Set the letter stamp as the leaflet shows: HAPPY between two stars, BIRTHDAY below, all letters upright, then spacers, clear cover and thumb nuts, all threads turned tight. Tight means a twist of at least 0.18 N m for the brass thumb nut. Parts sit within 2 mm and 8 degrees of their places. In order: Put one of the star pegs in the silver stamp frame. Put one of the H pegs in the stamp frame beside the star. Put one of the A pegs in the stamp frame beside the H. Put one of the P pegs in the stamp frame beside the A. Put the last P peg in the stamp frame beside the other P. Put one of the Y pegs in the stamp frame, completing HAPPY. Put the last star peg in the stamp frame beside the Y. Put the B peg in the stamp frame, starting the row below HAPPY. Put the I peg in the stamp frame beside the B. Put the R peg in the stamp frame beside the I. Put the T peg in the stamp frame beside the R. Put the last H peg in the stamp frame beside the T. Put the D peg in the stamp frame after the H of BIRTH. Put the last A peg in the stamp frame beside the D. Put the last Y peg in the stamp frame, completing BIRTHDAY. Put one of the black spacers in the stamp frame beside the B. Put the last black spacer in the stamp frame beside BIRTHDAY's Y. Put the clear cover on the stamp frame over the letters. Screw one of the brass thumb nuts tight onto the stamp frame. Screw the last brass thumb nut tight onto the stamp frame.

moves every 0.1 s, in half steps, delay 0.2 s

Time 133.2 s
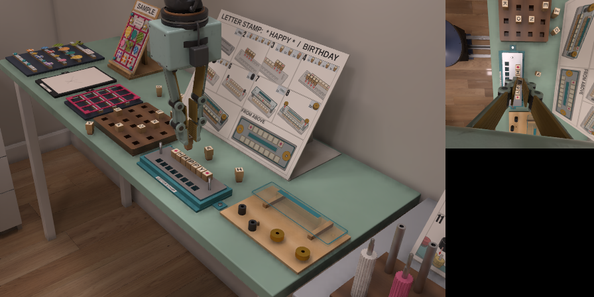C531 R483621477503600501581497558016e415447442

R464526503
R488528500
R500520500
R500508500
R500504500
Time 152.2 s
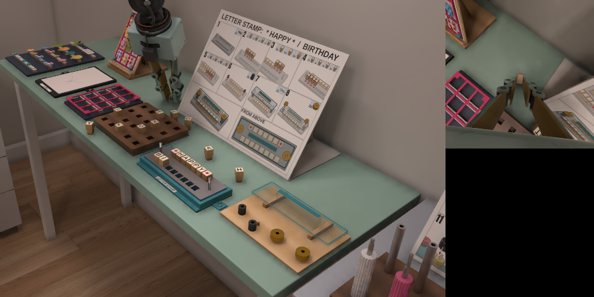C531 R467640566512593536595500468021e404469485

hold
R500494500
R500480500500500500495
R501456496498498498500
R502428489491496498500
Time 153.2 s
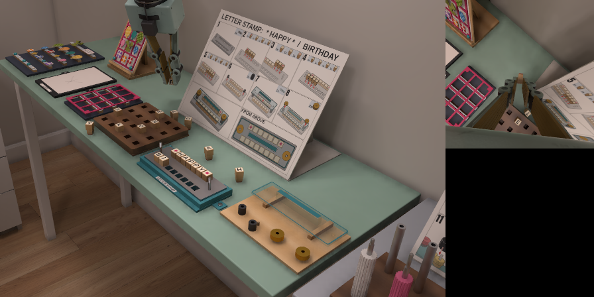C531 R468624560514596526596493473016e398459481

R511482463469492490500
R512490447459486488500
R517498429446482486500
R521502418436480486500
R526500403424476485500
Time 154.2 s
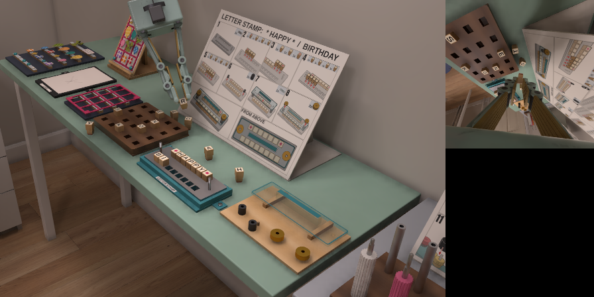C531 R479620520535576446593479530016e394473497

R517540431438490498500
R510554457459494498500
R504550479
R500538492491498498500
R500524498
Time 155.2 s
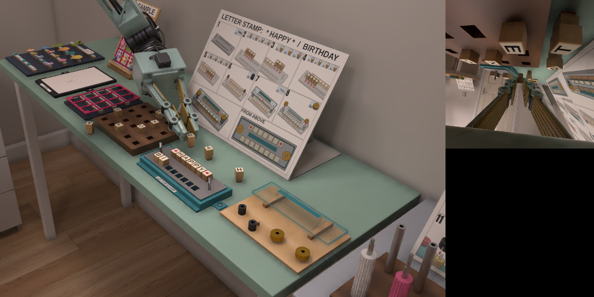C531 R484633501542537417589500545016e400512510

R500516500
R500520500
R500522500
R500518500
R500512500
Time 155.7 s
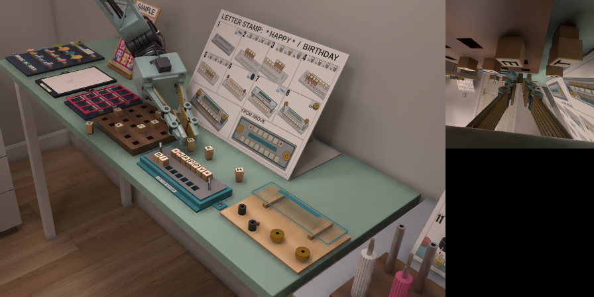C531 R484636501541537417589500545016e401515511

hold
hold
R500504500502500500510
R500504500500500500508
hold
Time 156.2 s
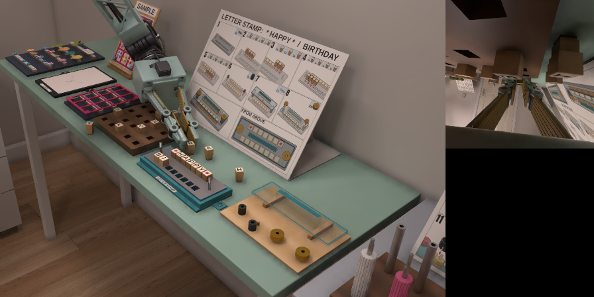C531 R484639501542537417589500545016e401517511

hold
R500492500
R500482500
R500468500509504496500
R500460500526510489500
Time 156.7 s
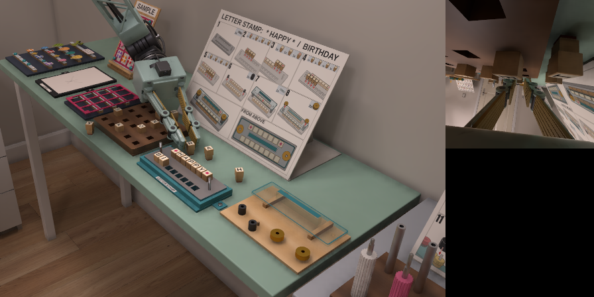C531 R484639501542537417589500545024e401517511

R500460500544520483500
R500472500559528478500
R500482500565536477500
R498484502567542480500
R502486502566546485500
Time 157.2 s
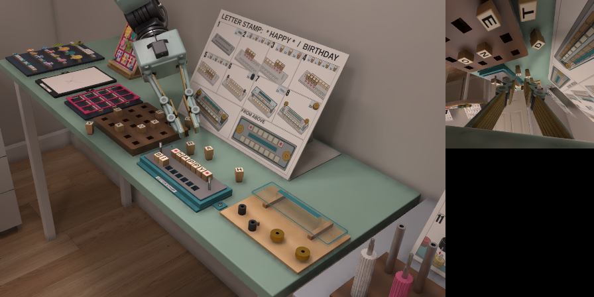C531 R484630501537558428593472525024e401495504

R504484499565550489500
R505486497564554493500
R507488493560556496500
R509492492559558500500
R511496492558560507500
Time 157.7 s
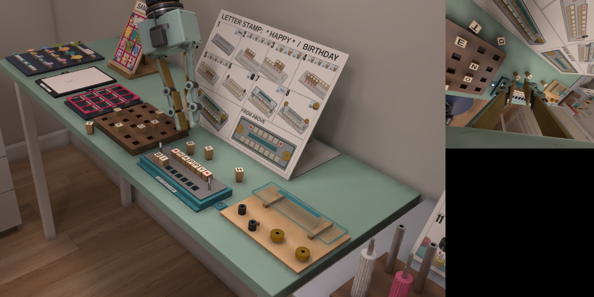C531 R484626501523586454586460469024e405469484

R514498489553560512500
R514504487548558515500
R514510489537544513500
R512516489522522508500
R505520495
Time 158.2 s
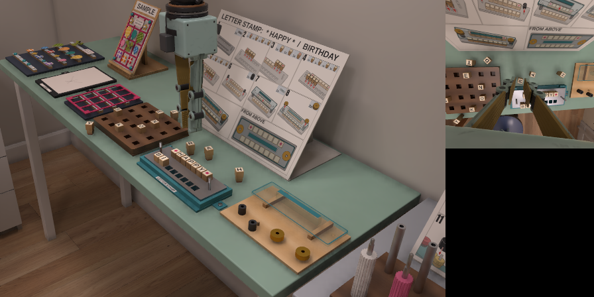C531 R487626498503600493550493414024e414457461

R502518498
hold
R502502500
hold
hold
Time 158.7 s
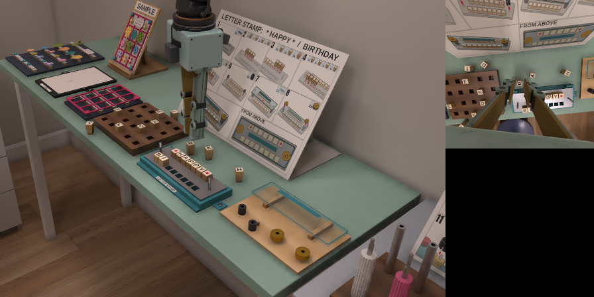C531 R488629497500600500545500411024e418459456

hold
R500510498500502500500
R502518498
R502526500500502500500
R500526500
R500520500
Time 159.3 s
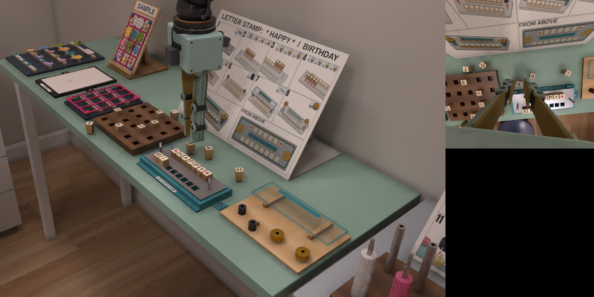C531 R488631497500600500544500410024e419460456

R500512500
hold
hold
hold
R500500500500500500489
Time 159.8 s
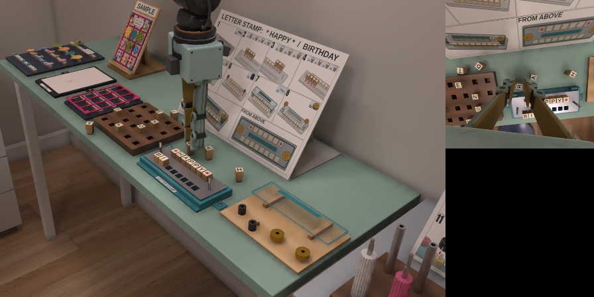C531 R488636497500600500544500410024e421463457

hold
hold
R500500500500500500495
R500498500
R500486500
R500472498500504500500
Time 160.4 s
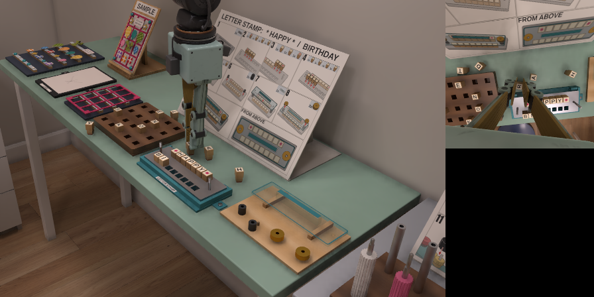C531 R488636497500600500544500410016e421463457

R496450493500514502500
R493438483500530502500
R485450466500552502500
R479476455498572502500
R477494447498580502500
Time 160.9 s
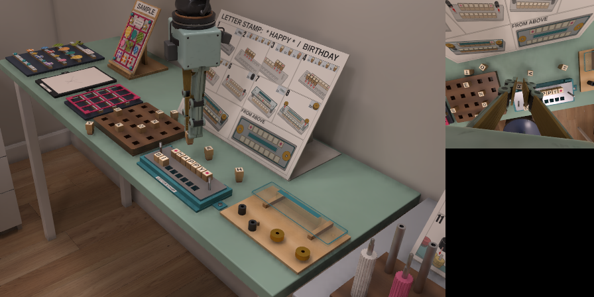C531 R488626495501600500532500405016e417456453

R477498445498580502500
R477498445498578502500
R477500445498578502500
R477504445498570500500
R478506451498558500500
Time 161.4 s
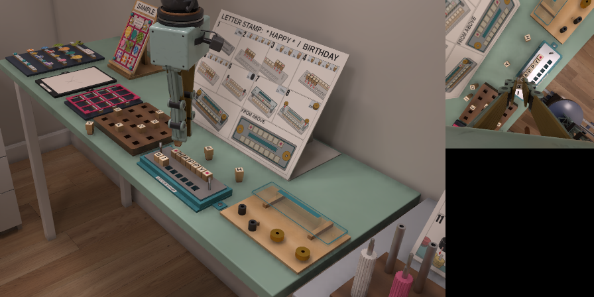C531 R482623481500600501460501408016e414447445

R484512469498534502500
R493522483498514502500
R499522494
R500512500498500500500
hold
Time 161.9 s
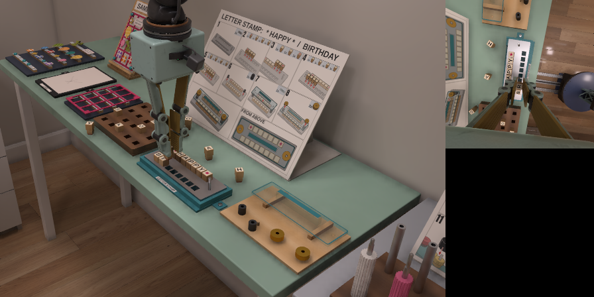C531 R477626470500600501424500435016e415445440

hold
hold
R500512498
R502524498
R502530500
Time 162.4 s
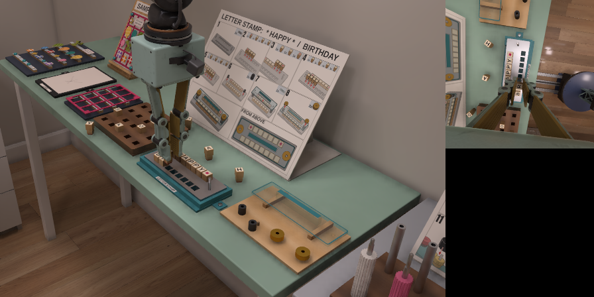C531 R477627470500600500424500435016e416446441

R500528500
R500520500
R500512500
R500504500
hold
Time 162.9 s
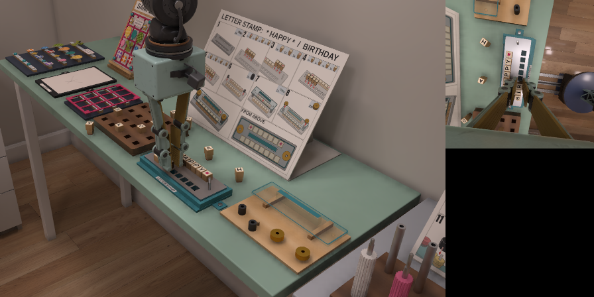C531 R477634470500600500424500435016e419451442

hold
R500502500500500500510
R500502500500500500505
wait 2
R500494500
R500480500
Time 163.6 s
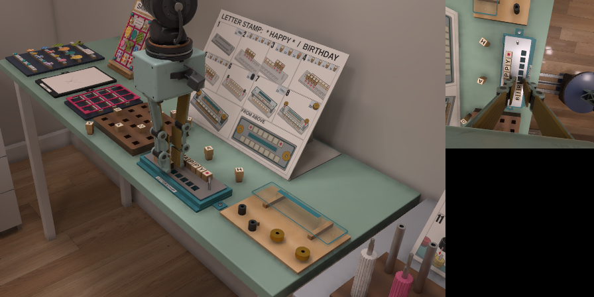C531 R477634470500600500424500435021e419451442

R498460511
R498442531
R496448564500504500500
R495474597500508500500
R493496618498512500500
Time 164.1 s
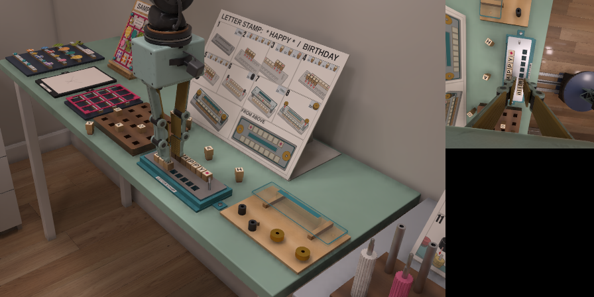C531 R477626473500600500424500435021e415446442

R492502622500512500500
R492502622502512500500
R491502620502512500500
R492502622502512500500
R492502622504512499500
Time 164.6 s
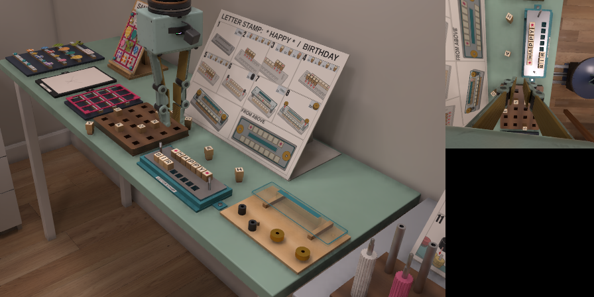C531 R475623503500600499418499443021e409451459

R494506611504510499500
R494514593504506499500
R497522566504504499500
R498528533
R500526510
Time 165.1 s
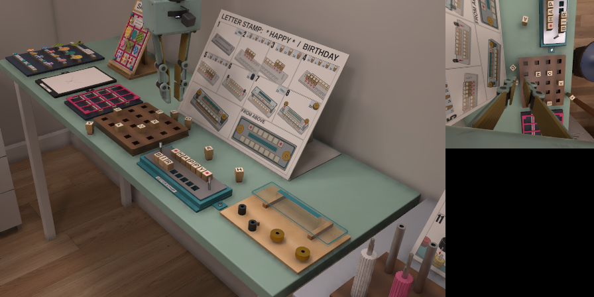C531 R472624534500600498412499452021e405462477

R500518500
R502510498
hold
hold
hold
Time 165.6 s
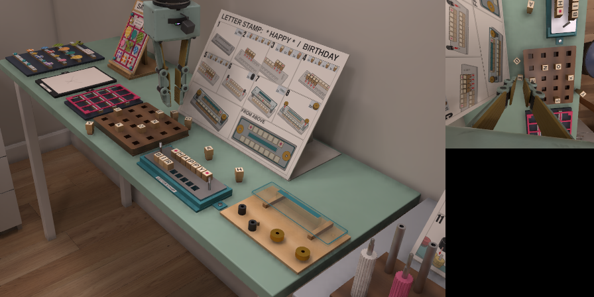C531 R472629538500600499412499452021e406467480

R500508500
R502518500
R502526500
R502526500
R500520500
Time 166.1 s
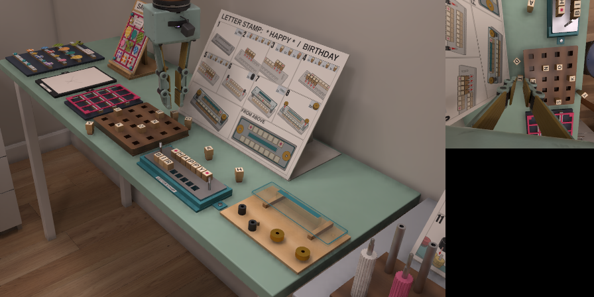C531 R472631538500600500412500452021e407468480

R500512500
hold
hold
hold
R500500500500498500492
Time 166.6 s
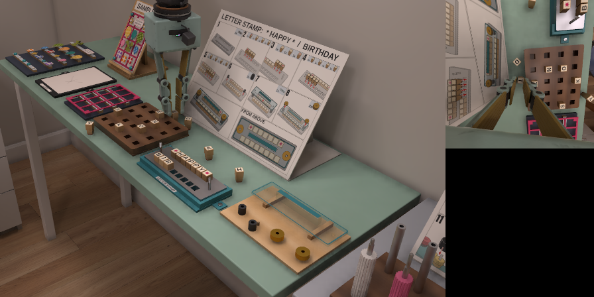C531 R472636538500600500412500452021e408470481

hold
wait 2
R500500500500500500495
hold
R500494500
R500482500
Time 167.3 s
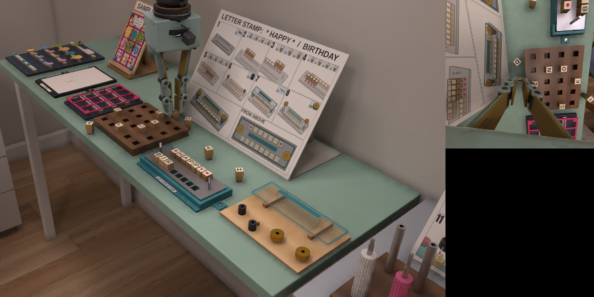C531 R472636538500600500412500452016e408470481

R499460496500496500500
R500436488500488500500
R503434473500470500500
R505454452500448502500
R507480442498432502500
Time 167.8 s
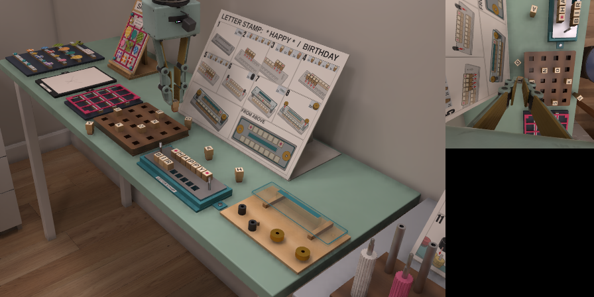C531 R472627537501600500415501448016e406464478

R505492444498428502500
R504498450498428500500
R505502452496428501500
R505500452498428500500
R505500452498428500500
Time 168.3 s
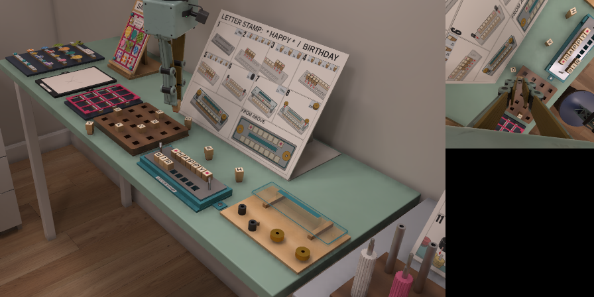C531 R474621521500600501468501405016e406455469

R505498452498428500500
R504500450498428500500
R505500452498428500500
R505500452500428500500
R505500452498428500500
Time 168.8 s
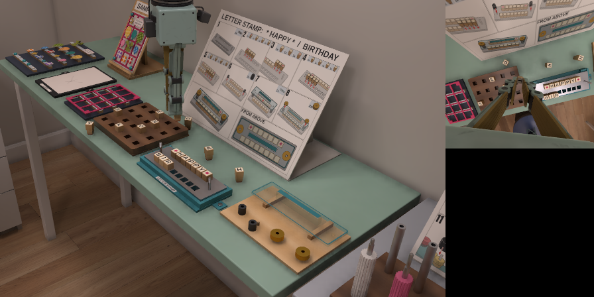C531 R475621508500600501537501407016e408452461

R504500450498428500500
R505500452498428500500
R507498452498428500500
R505500452498428500500
R505500452498428500500
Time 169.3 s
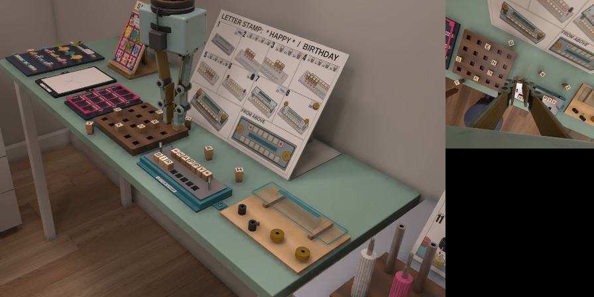C531 R477621495500600501588500453016e410448454

R505500452500428500500
R505500452500428500500
R506500448498428498500
R503500444498428500500
R505504442498434500500
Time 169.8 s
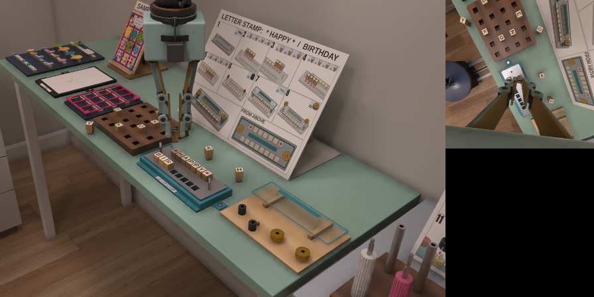C531 R479621481500600501598500521016e412446446

R506510440500448500500
R504520450498466500500
R503524473498486500500
R501524494498496500500
R500516498
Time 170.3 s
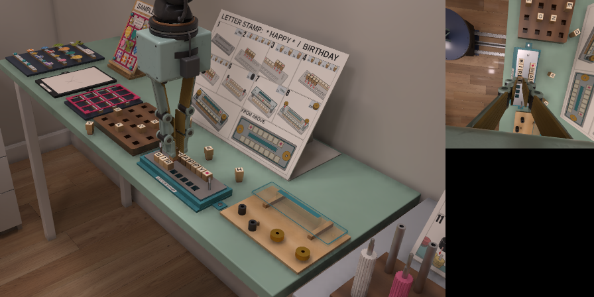C531 R480623467500600501577500564016e415444438

R500508500
hold
hold
hold
R500510500
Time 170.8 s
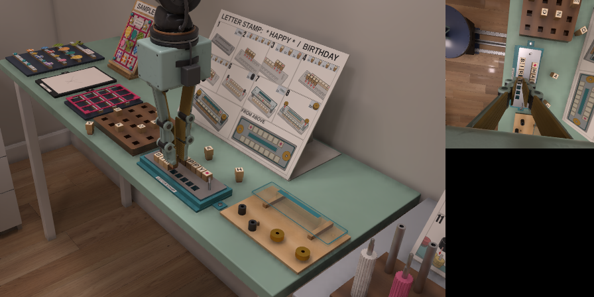C531 R480627466500600500576500565016e417447438

R500522500
R500530502
R500528500
R500520500
R500510500
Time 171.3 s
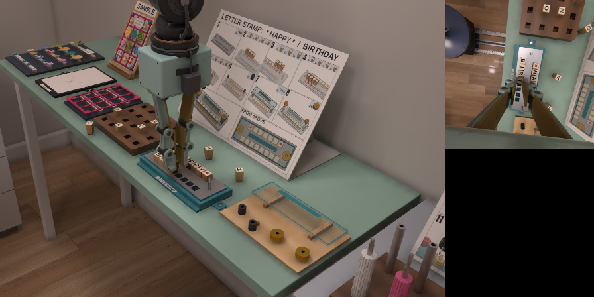C531 R480632466499600500576501565016e419450439

R500504500
hold
hold
R500502500500498500510
R500502500500498500508
hold
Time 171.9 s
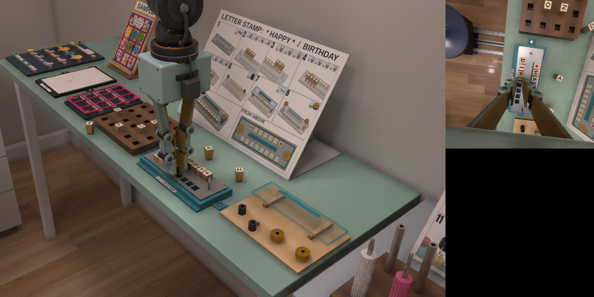C531 R480634466500600500576500565016e421451440

hold
R500492500
R500480500
R508468500500514500500
R527464503500538500500
